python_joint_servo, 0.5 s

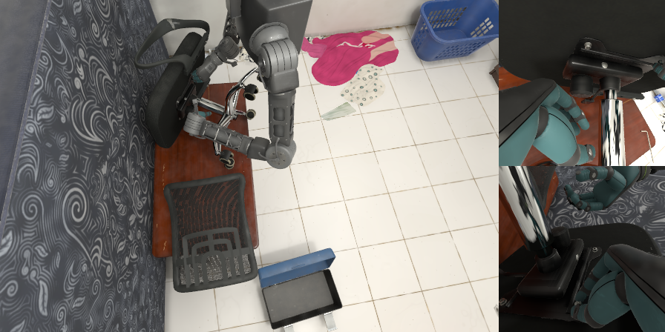R joints -22 36 -57 131 -58 -61 13, 286 -101 690, 62 -45 -64, 63 78 6, 0, tips 15 37 124, 16 56 125, 7 45 63, -10 43 56. L joints 2 41 -35 115 64 -73 33, 287 93 666, -69 -38 -62, -73 42 55, 22, tips 15 -29 124, 21 -66 126, 4 -66 125, -12 -66 122. Torso joints 243. Base. Camera 322 795 1839, -12 -32 -94, -95 32 1
right.servo_j([-0.376, 0.624, -1.000, 2.283, -1.018, -1.067, 0.222])
right.gripper.move(0.000)
right.move_thumb(0.015, 0.037, 0.124)
right.move_index(0.016, 0.056, 0.125)
right.move_middle(0.007, 0.045, 0.063)
right.move_ring(-0.010, 0.043, 0.056)
left.servo_j([0.037, 0.714, -0.617, 2.007, 1.119, -1.278, 0.572])
left.gripper.move(0.022)
left.move_thumb(0.015, -0.029, 0.124)
left.move_index(0.021, -0.066, 0.126)
left.move_middle(0.004, -0.066, 0.125)
left.move_ring(-0.012, -0.066, 0.122)
torso.move(0.243)
base.move(0.000, 0.000, 0.000)

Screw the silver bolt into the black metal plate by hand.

right.servo_j([-0.370, 0.774, -1.060, 2.080, -1.762, -0.954, 1.269])
right.move_thumb(0.016, 0.048, 0.121)
right.move_index(0.017, 0.047, 0.122)
right.move_middle(0.007, 0.045, 0.064)
left.servo_j([0.039, 0.714, -0.617, 2.007, 1.119, -1.280, 0.572])
left.move_thumb(0.015, -0.028, 0.124)
left.move_middle(0.004, -0.066, 0.124)
